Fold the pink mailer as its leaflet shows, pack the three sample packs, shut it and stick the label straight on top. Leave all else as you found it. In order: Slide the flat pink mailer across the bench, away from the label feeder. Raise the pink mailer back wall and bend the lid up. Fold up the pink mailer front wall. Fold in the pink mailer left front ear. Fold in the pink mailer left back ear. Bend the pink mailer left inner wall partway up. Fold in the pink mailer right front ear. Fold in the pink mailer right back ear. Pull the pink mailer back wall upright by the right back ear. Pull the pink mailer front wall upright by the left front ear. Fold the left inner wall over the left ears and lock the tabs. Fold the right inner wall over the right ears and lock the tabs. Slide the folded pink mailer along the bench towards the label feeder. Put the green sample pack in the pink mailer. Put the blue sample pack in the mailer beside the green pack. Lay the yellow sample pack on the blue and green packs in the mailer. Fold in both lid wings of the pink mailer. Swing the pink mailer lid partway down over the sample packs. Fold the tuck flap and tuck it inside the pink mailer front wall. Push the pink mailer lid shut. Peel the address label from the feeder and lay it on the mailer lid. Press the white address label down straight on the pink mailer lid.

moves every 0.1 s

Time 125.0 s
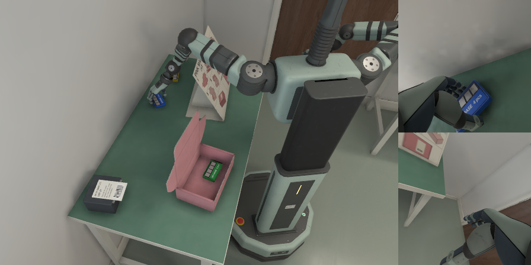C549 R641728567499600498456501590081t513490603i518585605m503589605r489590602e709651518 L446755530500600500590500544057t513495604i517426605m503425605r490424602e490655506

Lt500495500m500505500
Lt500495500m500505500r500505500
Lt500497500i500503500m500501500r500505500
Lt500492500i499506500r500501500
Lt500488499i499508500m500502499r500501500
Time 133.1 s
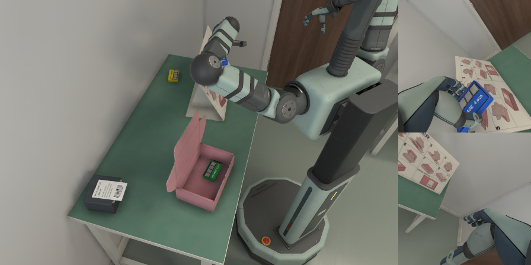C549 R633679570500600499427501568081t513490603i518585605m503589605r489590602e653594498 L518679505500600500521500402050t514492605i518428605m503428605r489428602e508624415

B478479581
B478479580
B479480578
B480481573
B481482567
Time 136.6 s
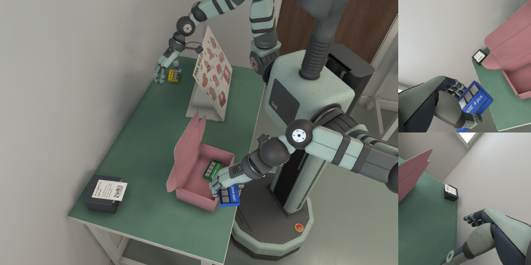C549 R471679478500600500423500437081t513490603i518585605m503589605r489590602e546594487 L521679355500600500600500508051t512492604i518429605m504428605r489428602e609624333

hold
hold
hold
hold
hold
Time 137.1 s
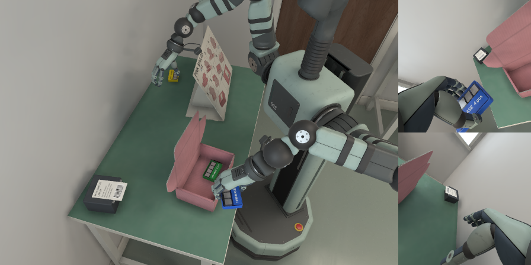C549 R470679476500600500424500436081t513490603i518585605m503589605r489590602e544594486 L522678354500600500600500509051t512492604i518429605m504428605r489428602e610624333

hold
R500504509500505500500e496501493 L492511499500504500500
R501509518500510500500e493503487 L483523499500508500500
R500514525500515500500e489505482 L473536497500512500500
R498518530500519500500e484508479 L466546496500515500500
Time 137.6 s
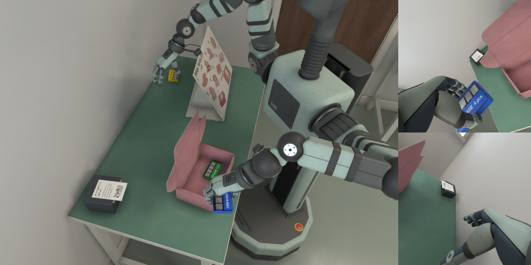C549 R470682482500600500416500446081t513490603i518585605m503589605r489590602e542595482 L515687353501600500600499499051t512492604i518429605m504428605r489428602e603627331

R498521536500523500500e478512477 L462552495500516501500
R498523541500525500500e475513481 L460554495500517501500
R499525545500528501500e475512493 L462552495500517501500
R498527549500530501500e474512502 L465548496500516501500t501487499m499504500
R498528553500532500500e471514505 L473538498499513501500
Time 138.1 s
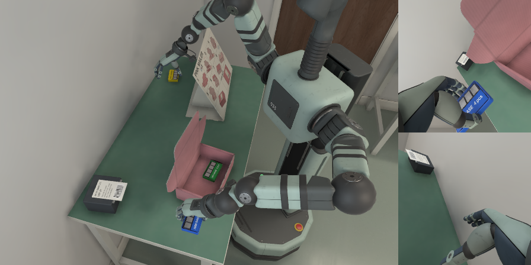C549 R468695503500600500400500491081t513490603i518585605m503589605r489590602e530601476 L495715350501600500595500470051t512492605i518429605m503428605r489428602e582639330

R498530555500533500500e468518506 L480527499499509501500
R498531556500535501500 L489513500500505501500
R498532556500535501500e466524512 L497504500
R498531556500535500500e466526513
R497531555500535500500e466531513
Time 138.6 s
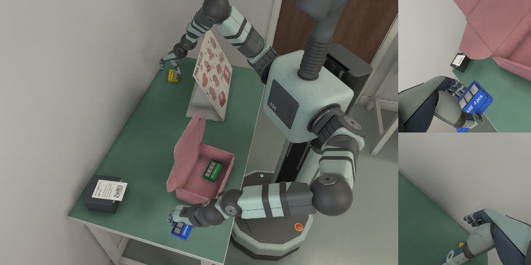C549 R466712532500600499414501551081t513490603i518585605m503589605r489590602e513612482 L489723349500600500592500461050t513492605i518428605m503428605r489428602e575644332

R497531554501535500500
R497531553501534501500
R497529550500532501500
R498527548500530501500
R499525544500528500500
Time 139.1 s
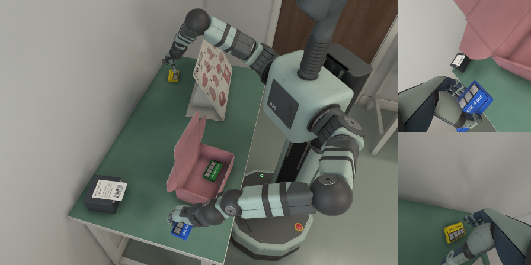C549 R465728560500600500458501591081t513490603i518585605m503589605r489590602e498629493 L489722349500600500592500461050t513492605i518428605m503428605r489428602e575644332

R499522540500526500500
R499519534501523501500
R499516529501519501500
R500512523500515500500
R500509517500511500500
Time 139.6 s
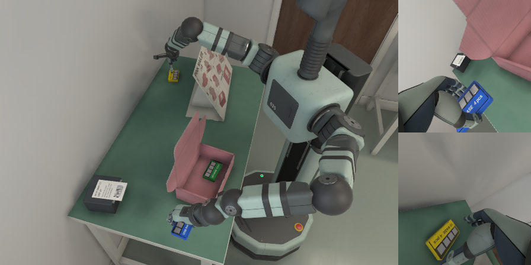C549 R464738577500600500496500600081t513490603i518585605m503589605r489590602e494643506 L489722350500600500592500461050t513492605i518428605m503428605r489428602e575644332

R501504509
hold
hold
hold
hold
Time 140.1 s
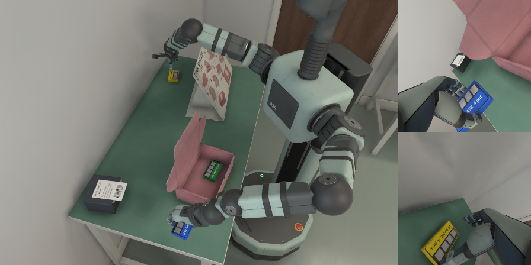C549 R464739580500600500501500600081t513490603i518585605m503589605r489590602e494645508 L489722350500600500592500461050t513492605i518428605m503428605r489428602e575644332

hold
R502500499
R502499498
hold
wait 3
Rt500497499i500507497m500502499 Lt499488499m501504500
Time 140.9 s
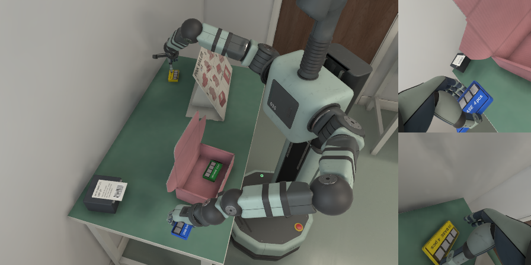C549 R464739579500600500501500600081t513490603i518585605m503589605r489590602e494645507 L489722350500600500592500461050t513492605i518428605m503428605r489428602e575644332

Rt500490495i500515493m500508496r500504498
Rt499484491i500520489m500513492r500509494
Rt499483488i500518488m500514491r500517488
Rt498488490i500514490m500514490r500514490
Ri500509492m500510492
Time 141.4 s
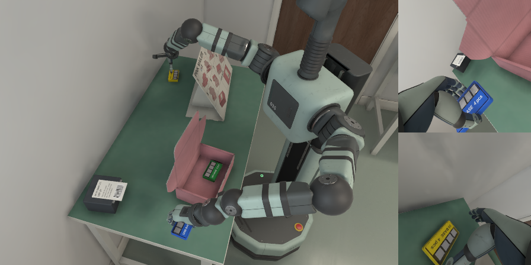C549 R464739579500600500501500600081t512470591i517607593m503607594r489606592e494645507 L489722350500600500592500461051t512492605i518429605m503428606r489428602e575644332

Ri500505495m500506495r500506495
hold
R501501500t502501501i500493505m500498502r500497502 L502500502
R501509500500501500500t502504504i500493505m500495504r500495504 L505501513
R500518500500502500500i500493505 L509502526
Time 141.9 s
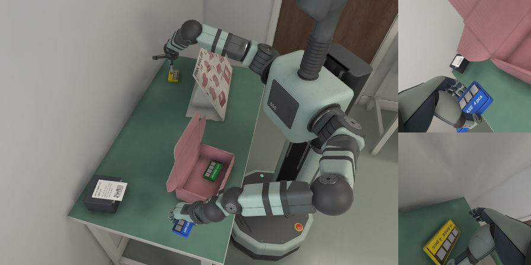C549 R464742579501600500502500600081t513471592i517604595m503608593r489606592e494647508 L490723353500600500592500461051t512492605i518429605m503428606r489428602e575644332

R499525501500503501500t500504503i500494504m500495504r500495504 L513503541
R499528501i500495504m500495504r500495504 L516504552
R500526500500501500500t500502501i500495503m500495503r500495504 L519505559
R500521499t500503502i500495504m500495504r500495504 L519505560
R501514499t500504502i500494503m500495503r500494504 L519505559e479499514
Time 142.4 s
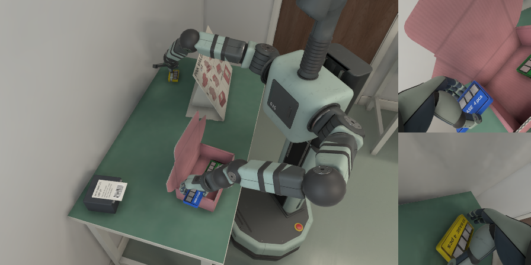C549 R463755580501600500504500600081t513476595i517597600m503600599r489599597e492658510 L498725382500600500592500461051t512492605i518429605m503428606r489428602e571641335

R502508500t500504503i500494503m500496503r500493504 L518505554t501487499m500504499
R501503500t500504503i500493504m500495503r500493503 L515504543
Rt500504503i501500500m500495503r500493503 L511503531
Rt500504502i500501499m500495503r500494502 L506502516
Rt500504502m500495503
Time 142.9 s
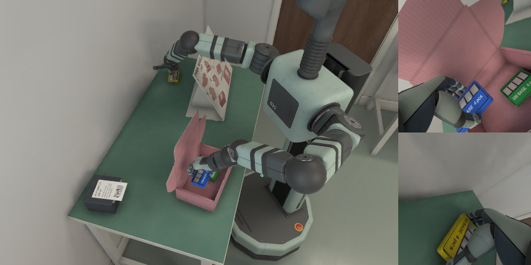C549 R463757580500600500504500600081t513482599i518593602m503593603r489589602e492660511 L504727399500600500592500461050t513492605i518429605m503428605r489428602e562640342

Rt500504502m500495502r500495500
R502498499t500504503i500501500m500495502r500495500 L501499499
Rt500504503i500502500m500495501r500495500
Rt500502501m500495500r500500501
Rt500501500m500496500
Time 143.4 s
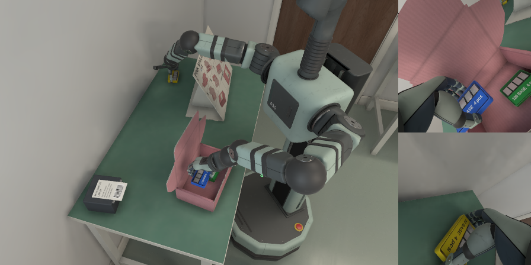C549 R463756580500600500504500600081t513483601i517596601m503586605r489586602e492660511 L504727399500600500592500461050t513492605i518429605m503428605r489428602e562640342

Rt500502501i500498501m500501500r500499500
R501498500t500511504i500493503m500500501r500501500
R501496499t500516505i500491503m500498500r501500500
R501490500t500517505i500491503m500496500r500498500
R501482500t499513503m500493500r500496501
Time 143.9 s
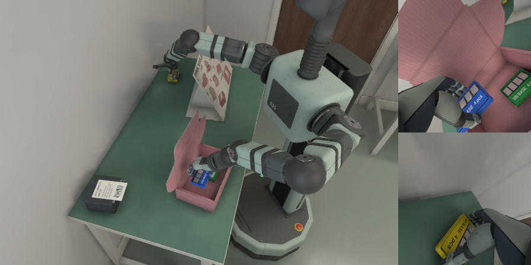C549 R463754580501600500504500600081t513488603i517590603m503588605r489588602e492658511 L503727399500600500592500461050t513492605i518429605m503428605r489428602e562640342

R501473500
R502467499t499512503r500495501e502477492
R502467499r501496501e502479492
R501472499
R501483500
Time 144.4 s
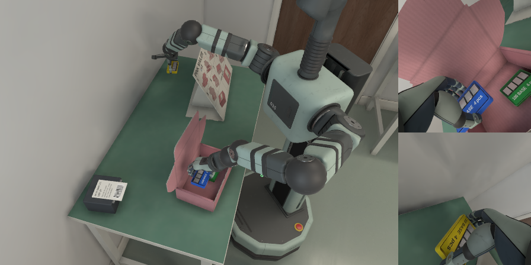C549 R463739580500600500504500600081t513488603i517589604m503588605r489587602e493647508 L504727399500600500592500461050t513492605i518429605m503428605r489428602e562640342

R501493500
hold
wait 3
L502499499
hold
L502500499
